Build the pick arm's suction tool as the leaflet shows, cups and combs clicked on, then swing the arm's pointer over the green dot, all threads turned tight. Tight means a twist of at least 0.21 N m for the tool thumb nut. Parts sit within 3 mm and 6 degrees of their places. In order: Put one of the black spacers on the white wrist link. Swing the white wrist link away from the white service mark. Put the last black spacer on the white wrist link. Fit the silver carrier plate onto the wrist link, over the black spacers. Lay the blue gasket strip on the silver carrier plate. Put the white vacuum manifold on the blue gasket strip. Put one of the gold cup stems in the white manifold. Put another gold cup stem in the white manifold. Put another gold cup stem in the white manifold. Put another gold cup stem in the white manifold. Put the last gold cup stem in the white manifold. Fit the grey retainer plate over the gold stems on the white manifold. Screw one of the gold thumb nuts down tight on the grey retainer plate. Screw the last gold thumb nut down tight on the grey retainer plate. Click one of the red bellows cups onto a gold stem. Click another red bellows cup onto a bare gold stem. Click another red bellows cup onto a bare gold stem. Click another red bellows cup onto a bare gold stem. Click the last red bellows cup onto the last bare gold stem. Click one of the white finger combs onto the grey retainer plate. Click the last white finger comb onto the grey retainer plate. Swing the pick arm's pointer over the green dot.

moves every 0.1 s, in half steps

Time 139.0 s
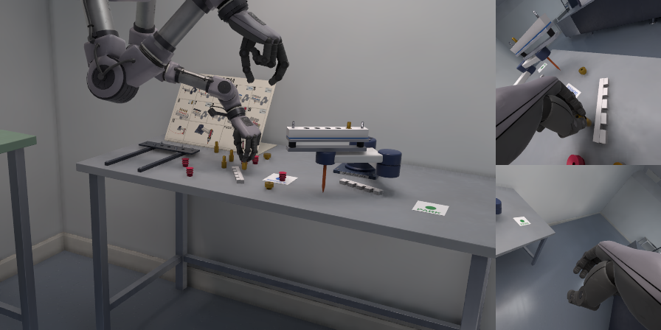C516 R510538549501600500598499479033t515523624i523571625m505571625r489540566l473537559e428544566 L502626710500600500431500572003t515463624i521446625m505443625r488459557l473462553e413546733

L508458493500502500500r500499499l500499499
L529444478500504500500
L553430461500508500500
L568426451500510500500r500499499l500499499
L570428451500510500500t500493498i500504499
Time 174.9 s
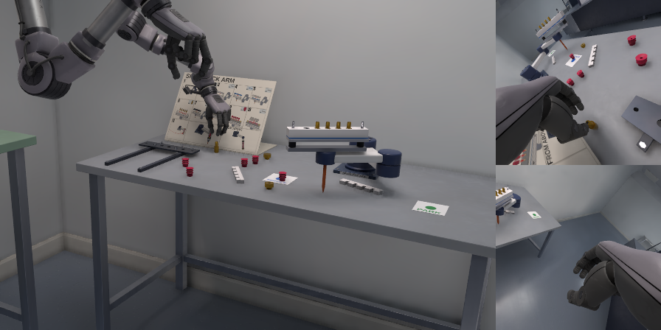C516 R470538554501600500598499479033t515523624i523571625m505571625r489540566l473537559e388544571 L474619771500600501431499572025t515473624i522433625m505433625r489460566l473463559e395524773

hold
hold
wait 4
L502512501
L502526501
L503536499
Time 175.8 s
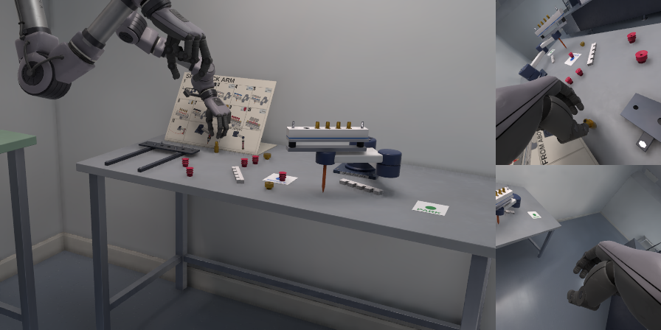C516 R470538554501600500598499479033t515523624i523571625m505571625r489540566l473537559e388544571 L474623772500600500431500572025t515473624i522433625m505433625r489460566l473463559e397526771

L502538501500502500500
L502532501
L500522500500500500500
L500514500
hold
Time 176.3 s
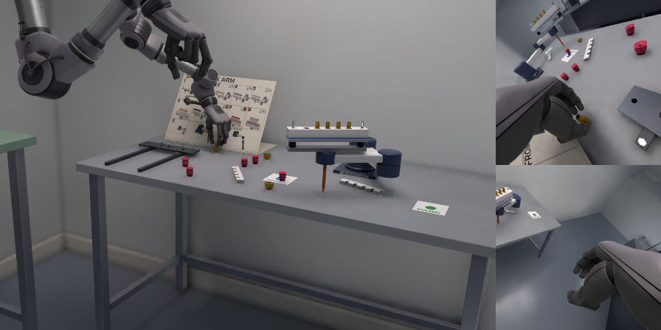C516 R470538554501600500598499479033t515523624i523571625m505571625r489540566l473537559e388544571 L474629772500600500431500573025t515473624i522433625m505433625r489460566l473463559e402531765

L500502500
Lt500499500i500501500m500501500
Lt500495500i500504500m500504500
hold
Lt500496500i500504500m500504500
Lt500497500i500504500m500504500
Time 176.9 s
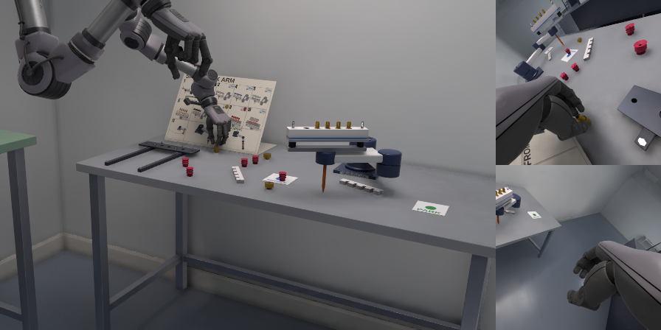C516 R470538554501600500598499479033t515523624i523571625m505571625r489540566l473537559e388544571 L474629772500600500431500573016t515468624i522437625m505437625r489460566l473463559e402531765

Lt500497500i500504500m500504500
Lt500497500i500504500m500504500
Lt500496500i500504500m500504500
Li500504500m500504500
Lt500496500i500505500m500505500
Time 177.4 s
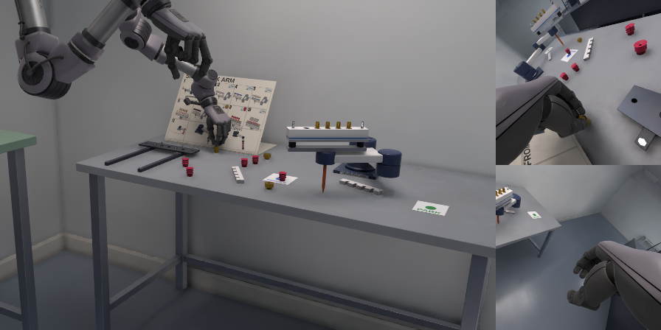C516 R470538554501600500598499479033t515523624i523571625m505571625r489540566l473537559e388544571 L474629772500600500431500573006t515464624i521444625m505442626r489460566l473463559e402531765

Lt500501500i500505500m500499500
Li500505500
Lt500495498i500501499m500503498
Lt501490497i500502498m500506498r500500498l500500498
Lt500493499i500500499m500505499r500500497
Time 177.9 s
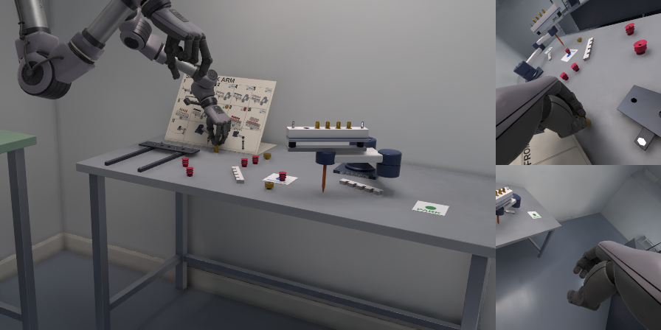C516 R470538554501600500598499479033t515523624i523571625m505571625r489540566l473537559e388544571 L474629772500600500431500573003t515463624i521448625m505443625r489460565l473463559e402531765

Lt500494499r500500497l500500497
Li500501500m500506498r500500497
Lt500493498i500502499r500500497l500500498
Ll500500498
Lm500506497r500499497l500500498
hold
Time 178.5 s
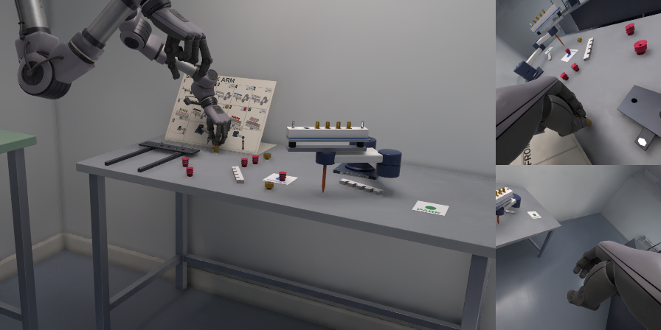C516 R470538554501600500598499479033t515523624i523571625m505571625r489540566l473537559e388544571 L474629772500600500431500573002t515463624i521448624m505443626r489459560l473463554e402531765

Lr500499498l500499498
hold
L502500501i500500501r500499498
hold
Lr500499499l500499499
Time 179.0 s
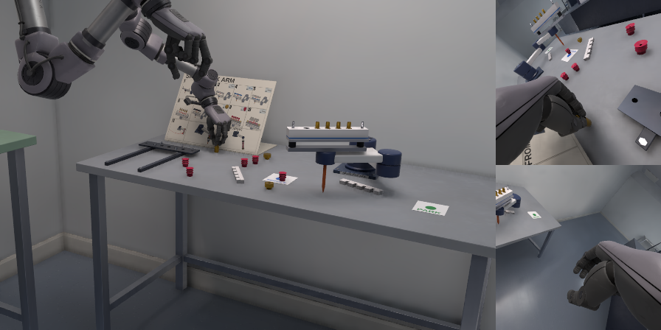C516 R470538554501600500598499479033t515523624i523571625m505571625r489540566l473537559e388544571 L474629772500600500431500573002t515463624i521448625m505443626r488458557l473462552e402531765

hold
L500494500
L500482500
L500472500
L501468498i500501499m500507497l500499500
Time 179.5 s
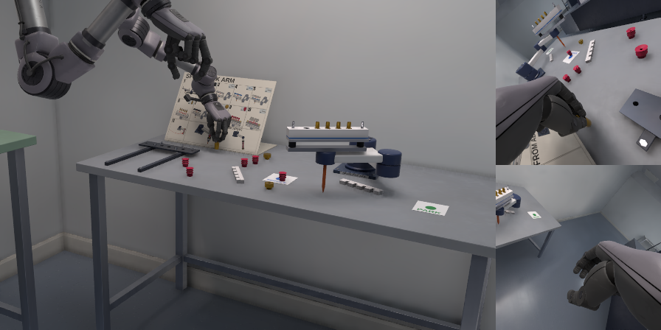C516 R470538554501600500598500479033t515523624i523571625m505571625r489540566l473537559e388544571 L474625772500600500431500573002t515463624i521448625m505443626r488457556l472461552e400529768

L511462481l500499499
L527454453
L542450432r500500499
L549452420
L553452413
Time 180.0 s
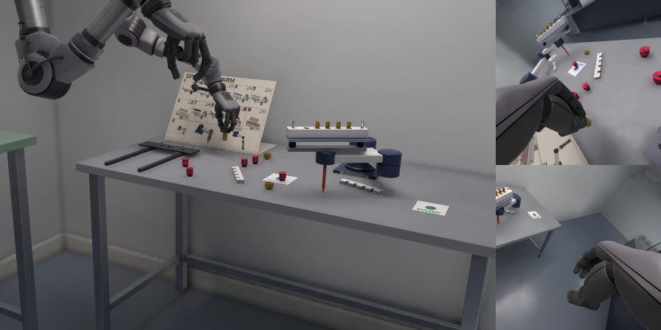C516 R470538554501600500598500479033t515523624i523571625m505571625r489540566l473537559e388544571 L484612756500600500431499573002t515463624i521448624m505443626r488457556l472460551e396529768

L554454411
L554456411
L555456409
L553458413
L556458412
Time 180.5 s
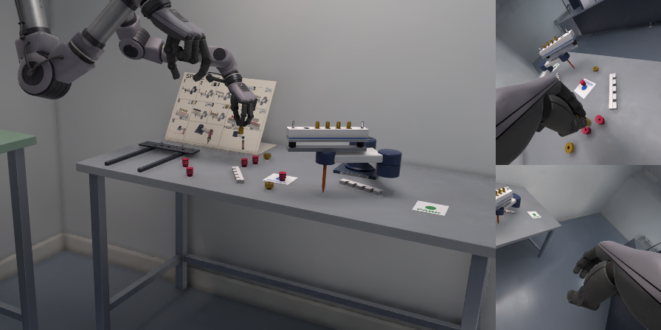C516 R470538554501600500598499479033t515523624i523571625m505571625r489540566l473537559e388545571 L497602735500600500431500573002t515463624i521448624m505443626r488457555l472460551e403538754

L556458412
L555458409
L555460409
L554462411
L555460409
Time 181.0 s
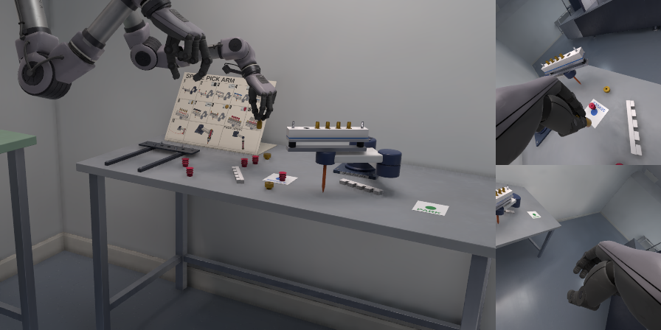C516 R470538554501600500598499479033t515523624i523571625m505571625r489540566l473537559e388545571 L514590708500600500431500573002t515463624i521448624m505443626r488457555l472460551e418545731

L555460409
L555462409
L554464411
L555464409t499492497m500508496
L556464408t499491497
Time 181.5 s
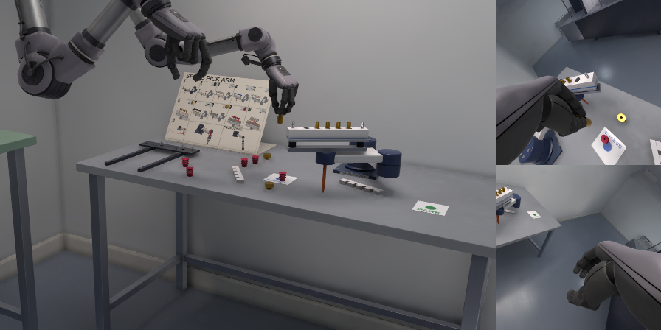C516 R470538554501600500598499479033t515523624i523571625m505571625r489540566l473537559e388545571 L530580683499600500431500573002t515462624i521448624m505443626r488457555l472460551e434540707

L555466409t499490497m500509496
L555468409
L554472411
L551478416499500497500m500509495
L537488436
